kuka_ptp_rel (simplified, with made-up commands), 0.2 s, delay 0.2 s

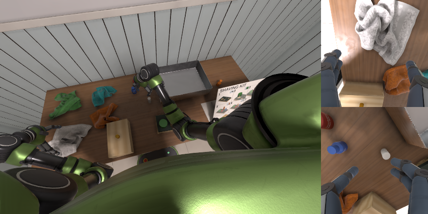R joints -17 14 107 21 -86 152, 548 -39 132, 0 0 -100, -64 -77 0, 65, tips 0 -42 145, 12 41 147, -12 41 147. L joints 52 4 126 33 -103 139, 369 489 164, 0 0 -100, 100 -8 0, 126, tips 0 75 145, 12 -74 147, -12 -74 147. Torso joints 676. Base. Camera 92 -17 810, 41 -13 -90, -31 -95 0

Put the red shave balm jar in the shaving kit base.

R: PTP_REL {A1 0.31, A2 5.61, A3 -9.32, A4 0.42, A5 3.36, A6 -1.64}
R: GRIP(65.6)
